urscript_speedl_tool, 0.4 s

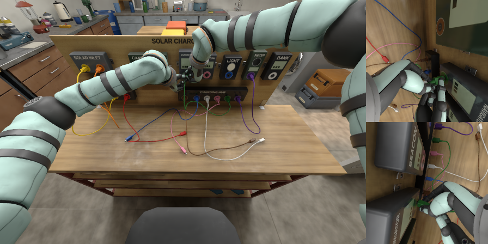R 14 282 505, -62 49 61, 48 85 -20, 0, tips 12 32 104, 13 50 105, 5 38 53. L 12 285 483, 71 12 70, 17 -99 0, 0, tips 13 -30 105, 14 -46 105, 5 -36 62. Base. Head 0 42. Camera 505, 0 76 65, 100 0 0

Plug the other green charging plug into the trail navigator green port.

speedl(in_tool([0.000, 0.000, -0.001, 0.00, 0.00, 0.00]), a=5) # right
rq_move(255) # right
set_thumb([0.000, 0.000, 0.000]) # right
set_index([0.000, 0.000, 0.000]) # right
set_middle([0.000, 0.000, 0.000]) # right
speedl(in_tool([0.014, -0.001, 0.015, 0.00, 0.00, 0.00]), a=5) # left
rq_move(255) # left
set_thumb([0.003, -0.032, -0.015]) # left
set_index([0.009, 0.046, -0.015]) # left
set_middle([0.000, 0.000, -0.007]) # left
set_base([0.000, 0.000, 0.000])
set_head([0.00, 0.00])
